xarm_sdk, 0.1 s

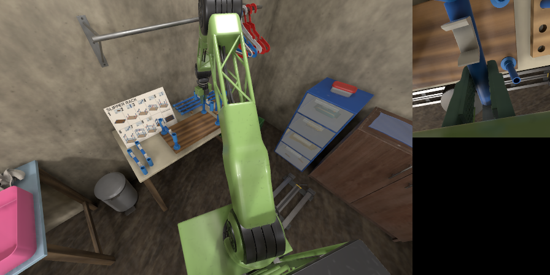R 910 -120 200, -1 0 -100, 36 -93 0, 19. Base. Camera 16 168 890, 62 -22 -75, -33 -95 0
arm.set_servo_cartesian([909.7, -119.7, 200.3, -179.9, 0.4, 20.9])
arm.set_gripper_position(152)
base.move(0.0, 0.0, 0.0)

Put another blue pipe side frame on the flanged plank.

arm.set_servo_cartesian([909.0, -119.3, 201.6, -180.1, 0.4, 20.9])
arm.set_gripper_position(0)
base.move(11.3, -31.7, -0.9)
